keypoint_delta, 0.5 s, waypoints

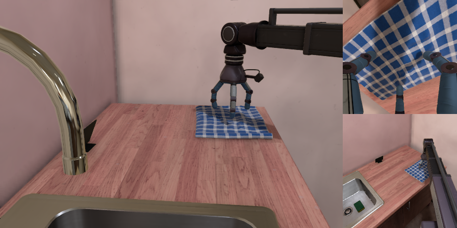R 201 319 1074, -1 100 0, -92 0 -39, 109, tips 0 -63 147, 54 31 147, -54 31 146. Camera 369, 0 30 95, 100 1 0

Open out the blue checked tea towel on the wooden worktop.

R501500531468499516537501482t500512500i491494499m512494500
